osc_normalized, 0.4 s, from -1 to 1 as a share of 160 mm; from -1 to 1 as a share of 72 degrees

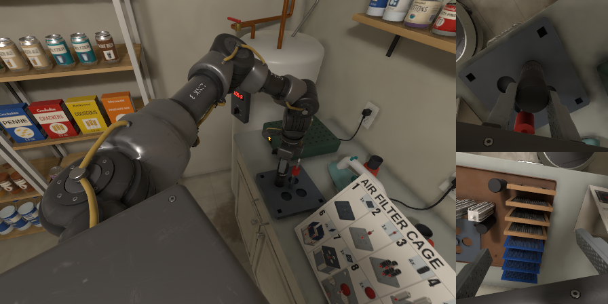R 342 -390 1238, 0 0 -100, 0 100 0, 110. L 584 382 1010, 0 0 -100, 91 42 0, 38. Base. Head 54 43. Camera 99 67 1586, 43 59 -69, 81 -59 0

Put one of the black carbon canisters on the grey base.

[0.000, 0.000, 0.000, 0.000, 0.000, 0.000, -1.00, 0.003, 0.001, -0.057, 0.000, 0.000, 0.000, 0.49, 0.000, 0.000, 0.000, 0.000, 0.000]
